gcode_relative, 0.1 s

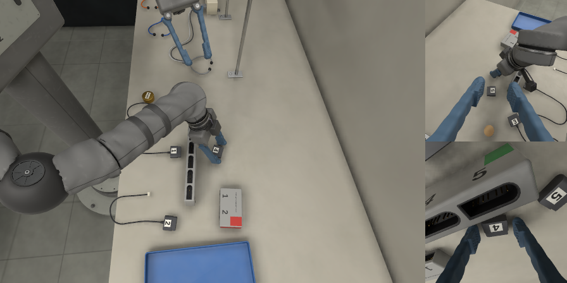R 637 -22 820, 38 0 -93, 1 100 0, 55. L 528 110 1065, 51 -51 -70, -76 -64 -9, 38. Camera 679 -343 1499, -9 45 -89, 96 27 4

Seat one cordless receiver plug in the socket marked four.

T1 G91 G1 X0.0 Y0.0 Z0.0 A0.0 B0.0 C0.0 S15.0
